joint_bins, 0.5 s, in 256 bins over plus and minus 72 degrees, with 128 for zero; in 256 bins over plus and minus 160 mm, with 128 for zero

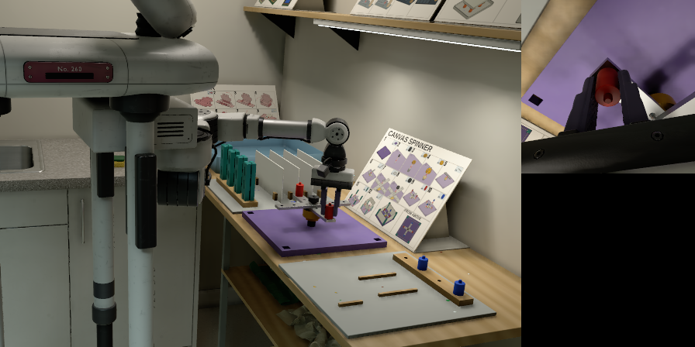R joints -67 97 87 100 83 91 96, 733 145 102, 0 0 -100, -77 64 0, 23. Torso joints 687. Base. Camera -192 -1187 644, 45 85 -27, 89 -45 6

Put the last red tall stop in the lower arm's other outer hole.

128 128 128 128 128 128 128 82 128 128 128 128
